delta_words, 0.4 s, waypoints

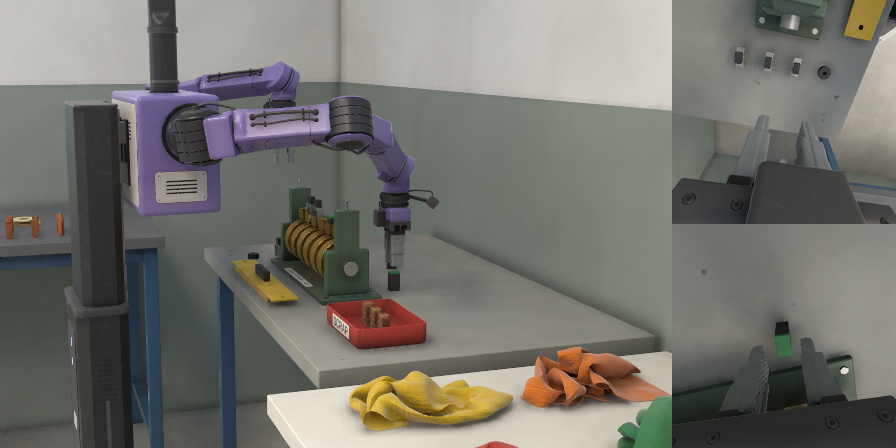R 132 462 2159, 0 100 -1, 23 0 -97, 34. L -140 275 2558, 0 100 0, -95 0 -30, 30. Base. Camera 1356, 0 17 98, 100 0 0

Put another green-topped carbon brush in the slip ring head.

R down 31 away 1 cw 2 L right 0 tipaway 0
